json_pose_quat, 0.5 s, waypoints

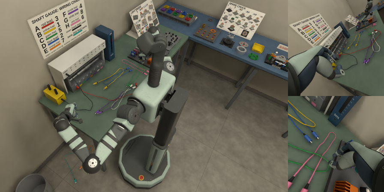R 420 -491 915, 2 14 -99, 99 -15 0, 7, tips 13 25 104, 13 54 105, 5 37 63, -8 34 55. L 393 301 1100, 4 -41 -91, -67 67 -33, 14, tips 14 -21 90, 14 -58 92, 5 -37 62, -8 -34 56. Base. Camera -227 671 2106, 27 -56 -79, -84 -53 8
{"right": {"position": [0.420, -0.491, 0.915], "rotation": [0.048, -0.755, -0.652, -0.052], "gripper": 0.007, "thumb": [0.013, 0.025, 0.104], "index": [0.013, 0.054, 0.105], "middle": [0.005, 0.037, 0.063], "ring": [-0.008, 0.034, 0.055]}, "left": {"position": [0.393, 0.301, 1.100], "rotation": [0.054, 0.353, -0.912, 0.203], "gripper": 0.014, "thumb": [0.014, -0.021, 0.090], "index": [0.014, -0.058, 0.092], "middle": [0.005, -0.037, 0.062], "ring": [-0.008, -0.034, 0.056]}, "base": [0.000, 0.000, 0.000]}

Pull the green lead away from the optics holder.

{"right": {"position": [0.426, -0.488, 0.896], "rotation": [0.040, -0.753, -0.655, -0.040], "gripper": 0.004, "thumb": [0.013, 0.026, 0.104], "index": [0.013, 0.052, 0.105], "middle": [0.005, 0.037, 0.062]}, "left": {"position": [0.392, 0.302, 1.100], "rotation": [0.054, 0.353, -0.912, 0.204], "gripper": 0.013, "index": [0.014, -0.058, 0.091], "middle": [0.005, -0.037, 0.063], "ring": [-0.008, -0.033, 0.056]}}
